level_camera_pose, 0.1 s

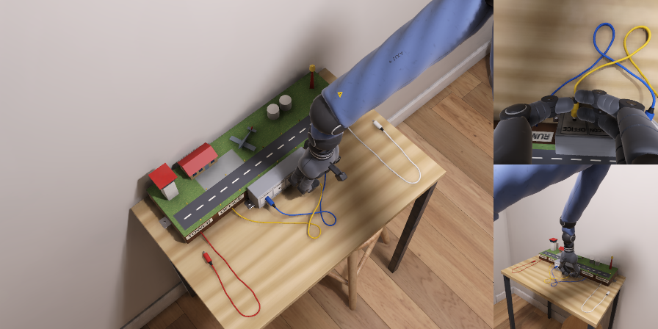R 67 1350 701, -7 99 9, -78 0 -62, 2, tips 0 -15 159, 15 7 160, -15 13 161. Base. Camera 1384, -7 87 49, 100 8 0
R517838425493599509422500438002t500500500i500500500m500500500 B500500500

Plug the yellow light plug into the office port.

R516837426492599509422500437000t500514491i500490494m500487493
